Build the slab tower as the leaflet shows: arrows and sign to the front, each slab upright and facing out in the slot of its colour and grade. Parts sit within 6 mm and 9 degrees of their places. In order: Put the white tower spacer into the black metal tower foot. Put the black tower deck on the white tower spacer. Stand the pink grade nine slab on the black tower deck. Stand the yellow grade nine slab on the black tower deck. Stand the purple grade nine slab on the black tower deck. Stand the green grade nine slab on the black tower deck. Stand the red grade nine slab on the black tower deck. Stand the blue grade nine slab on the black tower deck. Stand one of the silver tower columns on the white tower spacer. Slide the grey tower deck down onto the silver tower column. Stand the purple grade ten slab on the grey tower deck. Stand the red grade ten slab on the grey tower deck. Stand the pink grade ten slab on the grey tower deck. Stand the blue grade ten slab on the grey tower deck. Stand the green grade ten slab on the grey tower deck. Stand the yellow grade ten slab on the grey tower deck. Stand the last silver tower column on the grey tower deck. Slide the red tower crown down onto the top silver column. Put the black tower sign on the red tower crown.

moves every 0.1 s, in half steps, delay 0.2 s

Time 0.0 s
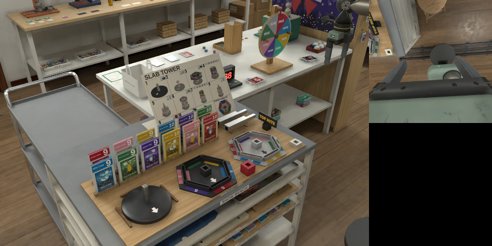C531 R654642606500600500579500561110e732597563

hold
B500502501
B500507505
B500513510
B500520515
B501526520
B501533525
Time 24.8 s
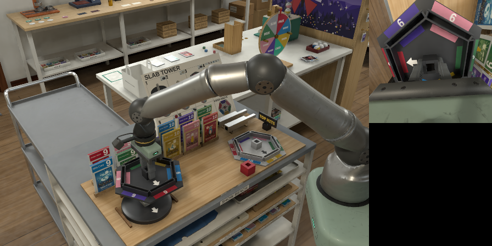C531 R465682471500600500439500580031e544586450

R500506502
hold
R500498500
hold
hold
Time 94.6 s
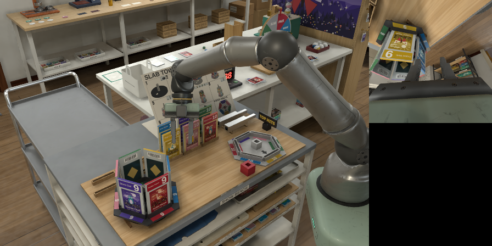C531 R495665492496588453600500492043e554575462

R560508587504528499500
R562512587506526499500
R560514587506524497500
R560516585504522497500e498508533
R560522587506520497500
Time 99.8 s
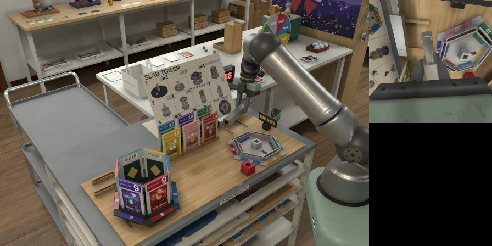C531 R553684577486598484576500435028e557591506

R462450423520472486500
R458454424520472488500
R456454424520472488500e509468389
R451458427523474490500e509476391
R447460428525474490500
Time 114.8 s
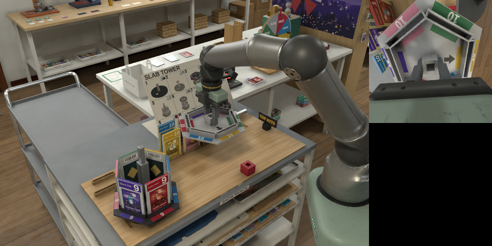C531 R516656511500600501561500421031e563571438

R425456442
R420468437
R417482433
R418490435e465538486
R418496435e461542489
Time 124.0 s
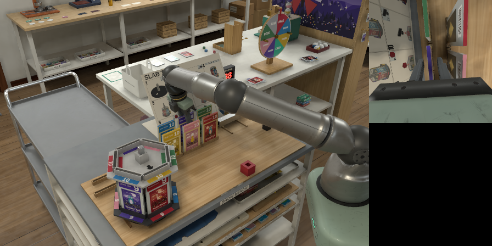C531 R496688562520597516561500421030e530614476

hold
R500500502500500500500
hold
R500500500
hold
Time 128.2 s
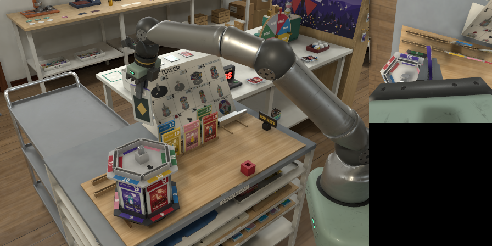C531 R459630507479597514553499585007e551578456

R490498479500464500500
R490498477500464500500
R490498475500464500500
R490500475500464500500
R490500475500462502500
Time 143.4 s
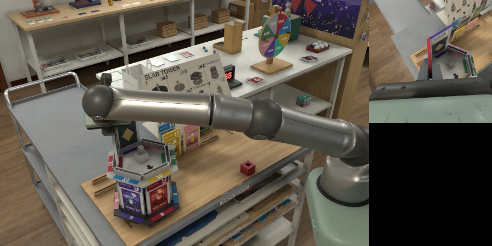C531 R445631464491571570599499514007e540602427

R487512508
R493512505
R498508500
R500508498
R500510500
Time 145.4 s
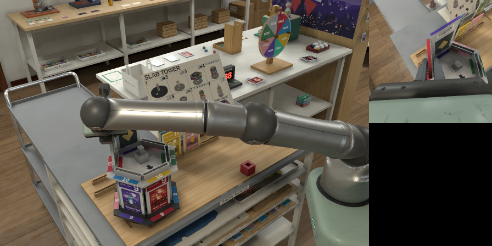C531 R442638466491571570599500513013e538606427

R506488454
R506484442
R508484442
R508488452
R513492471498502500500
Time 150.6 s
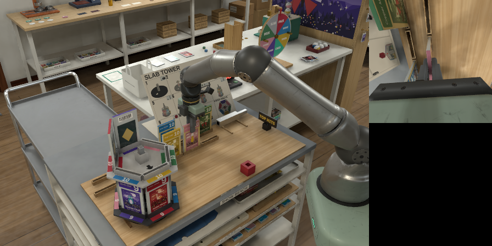C531 R501689546500600500561500421006e543590477

hold
R500488500
R500474500
R500462500
R500458500
R503456495500494500500
R506456491500486500500e514480485
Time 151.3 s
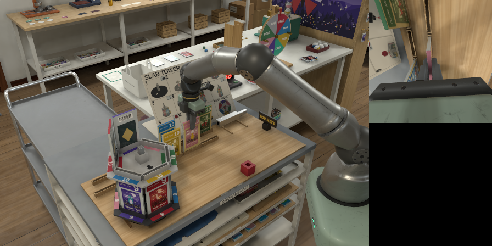C531 R501684546500600500561500421007e544588476

R509444484500478500500
R510432478500472500500
R512424476500468500500
R509424472500464498500
R505426469500464498500
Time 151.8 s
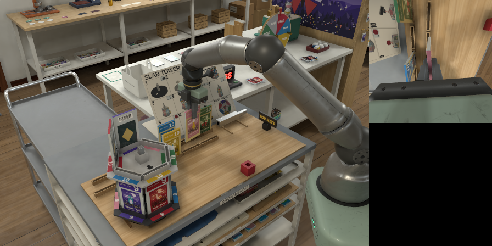C531 R503669543500600500573500431007e551580472

R500430467500464500500
R498438464500464500500
R493444461500464500500
R484450458500464500500
R478456455500464498500
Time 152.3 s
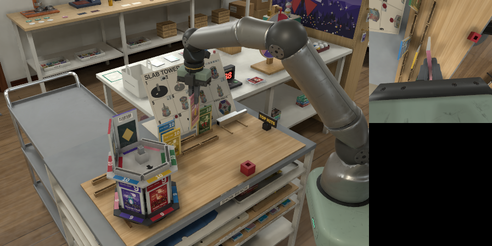C531 R504649534500600500592500460007e562570467

R471466450500464498500
R464474445498464500500
R457478443498464500500
R455484441500464500500
R457486441500464500500
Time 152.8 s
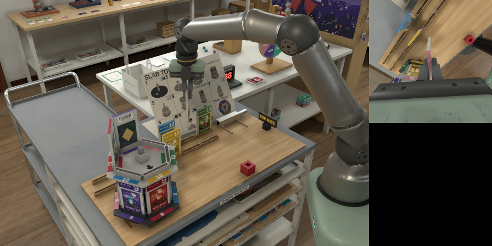C531 R497638521500600500600500494007e566566463

R462484446500464500500
R470484457500464500500
R478488465498464500500
R479490471498464500500
R479492473500464500500
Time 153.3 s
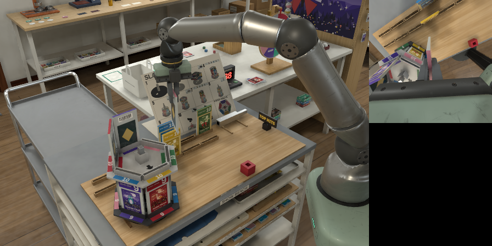C531 R486634506501600500596499529007e564568460

R479494471500464500500
R481494473500464500500
R479494475500464500500
R479496473500464500500
R479496473500464500500
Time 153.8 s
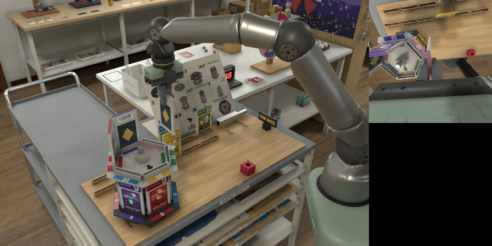C531 R480632498501600500580500560007e562569460

R479496473500464500500
R479498475500464500500
R479498475498464500500
R482500479498470500500
R487504484500478500500
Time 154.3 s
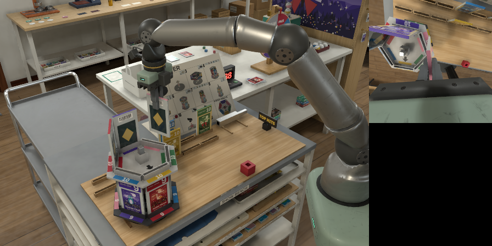C531 R475631490501600500554499584007e559571460

R492510489500488502500e494504489
R497512494500496502500e498502490
hold
R500502502
hold
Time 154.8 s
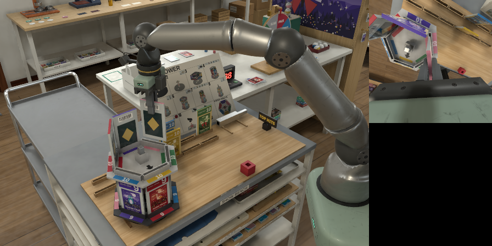C531 R471633487500600500539500592007e557573459

hold
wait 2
R494508503500498498508
R489516508
R491516506
R498508502
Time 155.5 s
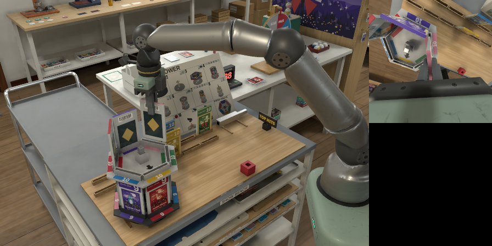C531 R471633487501600500538500592007e557573459

R500506500
R500510500502500500500
R500518500
R500520500
R500518500
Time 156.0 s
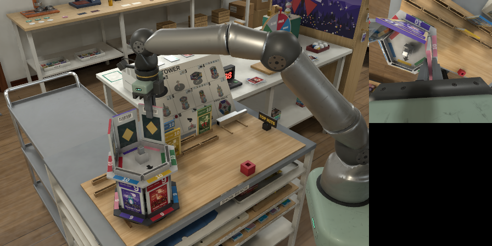C531 R470637488501600500538500593007e555575459

R500510500
R500504500
R500502500
hold
hold
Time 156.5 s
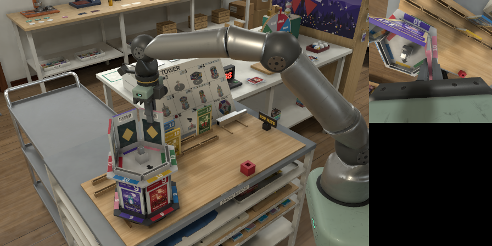C531 R470641488501600500538499593007e555575459

hold
R500500500500500500510
R500500500500500500506
hold
hold
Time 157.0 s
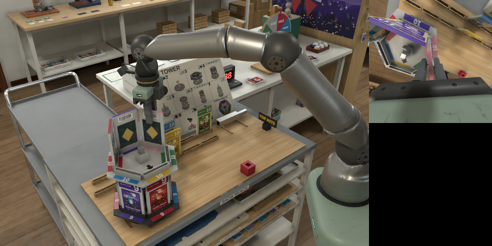C531 R470641488501600500538499593017e555575459

hold
hold
R500488500500500500517
R500474500
R500454500
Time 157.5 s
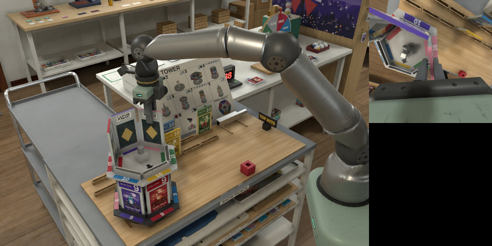C531 R470641488501600500538499593013e555575459

R500442500
R500448502
R499462506500498500500
R500474520500492502500
R502478536500488502500
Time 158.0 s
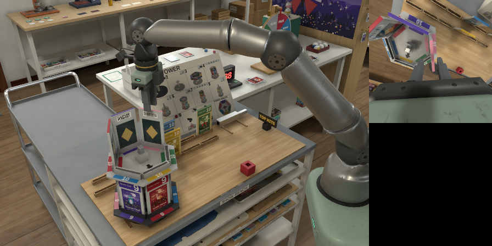C531 R470628488501600500538499593030e555574460

R506478560501480504500
R506482578501472506500
R508494590501468508500
R508510592502466510500
R509532588502466512500
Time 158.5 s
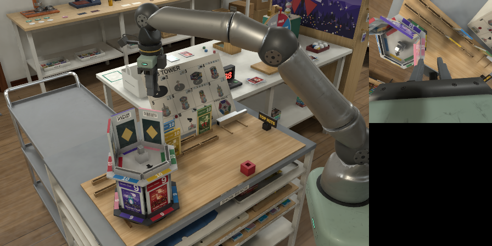C531 R471622503497600501520500598030e556575467

R510550581500466512500
R509566574500466512500
R510576567500468512500
R511578561498468511500
R511578561497466509500e495516541
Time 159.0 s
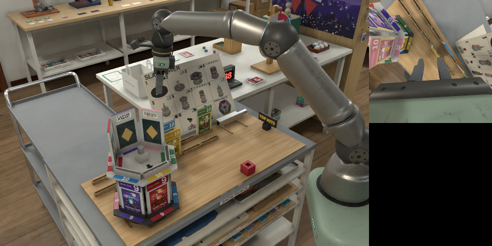C531 R474635526486599498487500599030e558574478

R512584557497464509500e491522542
R513586551497464507500
R512586547499466506500
R510584543497468507500
R508572533497474505500
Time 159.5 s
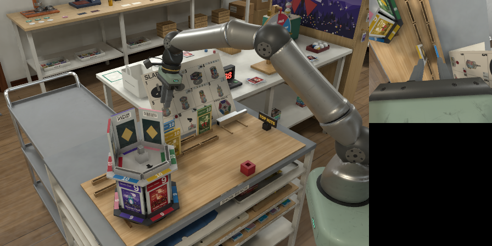C531 R477658541481598490455500589030e557580491

R506556525498482502500
R502536514500488502500
R501522506
R500510502
hold
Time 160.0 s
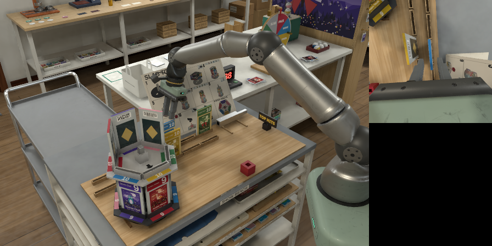C531 R479674548480597485439500579030e555588501

hold
R497508496498500500500
R495516495
R493530495
R490540492500500502500
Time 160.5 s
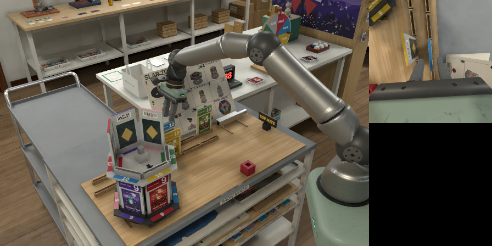C531 R478676548480597484439501579030e555589502

R490546492
R493544493
R493534495
R495520497
R498508498
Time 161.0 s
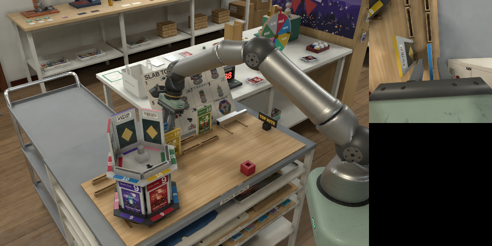C531 R476687546479597484439500579030e552593503

hold
R500502500500500500470
R500500500
R500500500
hold
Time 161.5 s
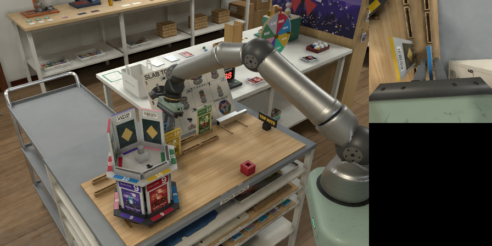C531 R476689546479597484439500579006e551594503

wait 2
R500488500
R500472500
R500454500
R500438498
R501420494
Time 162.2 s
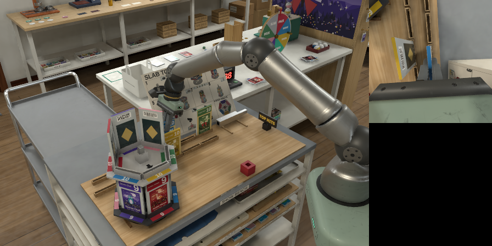C531 R476686546479597484439500579007e552593502

R504408487500502500500
R508402476500504498500
R512402463500506498500
R517412446500510500500e531444448
R523422433498512500500
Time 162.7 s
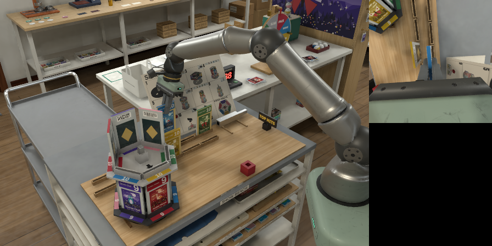C531 R476664543479597485440500580007e557584497

R525434422498514500500
R528446416500516498500
R531454409500516498500
R534460407500516500500
R537462408500518500500
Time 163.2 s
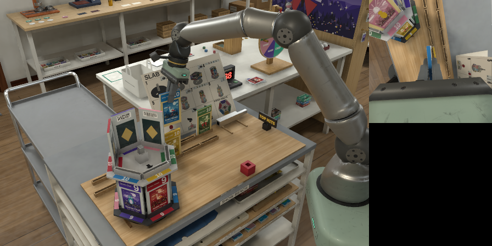C531 R482643524477596487451500587007e569568482

R536464406500518498500
R532466405500518498500
R528464406500520500500
R516464404498522500500
R497468405498524500500
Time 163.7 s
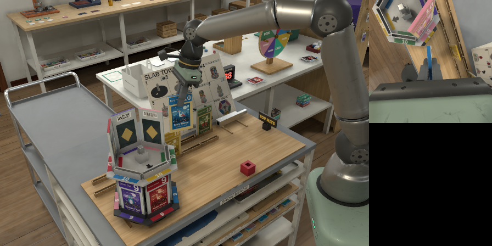C531 R492633498476597491466500594007e587556467

R472476410500528498500
R452482413500534498500
R433494422500536500500
R421502431500536500500
R414508438498536500500
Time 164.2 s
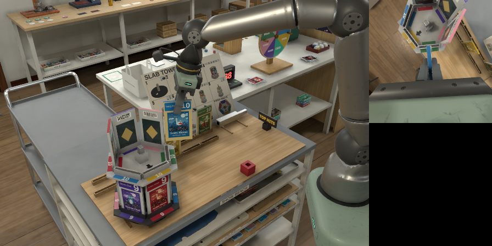C531 R488625472475597498492500600007e592555460

R413512442498536502500
R418514449500532502500
R424514459500528502500
R440514470500522502500
R460514479500516500500
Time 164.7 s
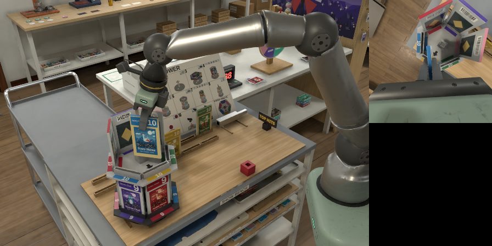C531 R466627455475597506525500597007e570564452

R479514487
R491514497
R498508500
hold
R500500500500502500500
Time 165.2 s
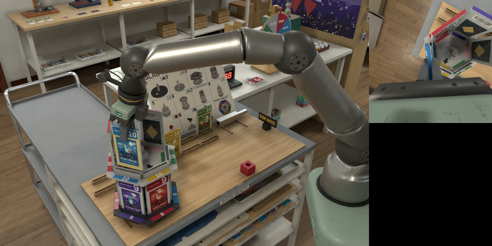C531 R455631450476597510537500593007e560571448

hold
hold
R496502503500500500508
R492504503
R490508504
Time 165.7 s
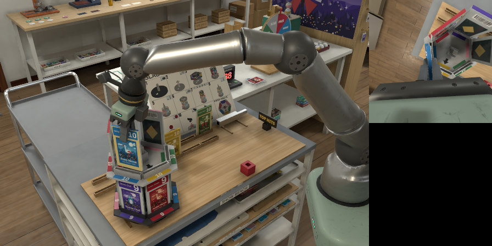C531 R455632450476597510538500592007e560571448

R490512504500500502500
R492510503
R498508502
R500510500
R500514500
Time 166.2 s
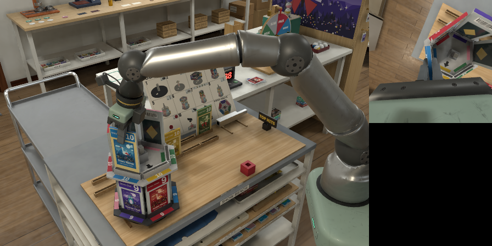C531 R453634451475596510538500592007e558573448

R502518500
R502520500
R502516500
R500510500
R500506500
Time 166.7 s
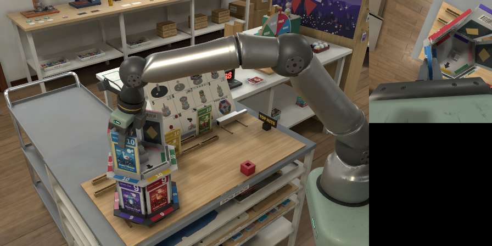C531 R453638451475596510538500592007e558573448

R500506500
hold
hold
hold
hold
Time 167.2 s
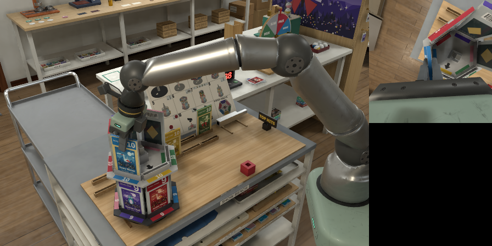C531 R453640451475596510538500592007e558573448

hold
hold
hold
hold
R500500500500500500510
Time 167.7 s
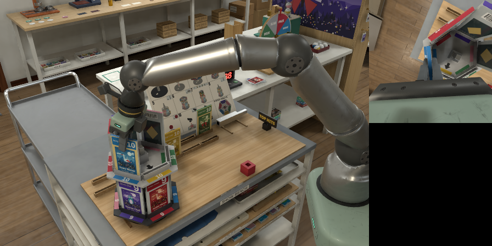C531 R454640451475596510538500592007e558573448

R500500500500500500506
hold
hold
hold
hold
